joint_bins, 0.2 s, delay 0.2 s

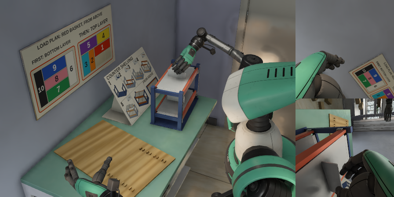R joints 83 108 -67 63 141 -94 -140, 325 -668 1065, 65 -9 -75, 6 100 -7, 24, tips 15 27 125, 21 66 125, 4 67 125, -12 67 121, -28 69 109. L joints 39 24 9 109 76 -64 66, 572 186 1191, 17 -98 5, -98 -17 6, 96, tips 15 12 123, 21 -106 124, 4 -106 125, -13 -107 122, -28 -104 102. Torso joints 229. Base. Camera 314 899 1886, 9 -84 -54, -99 -10 -2

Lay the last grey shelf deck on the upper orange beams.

135 150 132 150 134 121 139 195 128 119 128 128 137 128 128 137 128 128 138 128 128 137 127 128 128 128 128 128 128 128 255 128 128 128 128 128 128 128 128 128 128 128 128 128 128 128 128 128 128 128
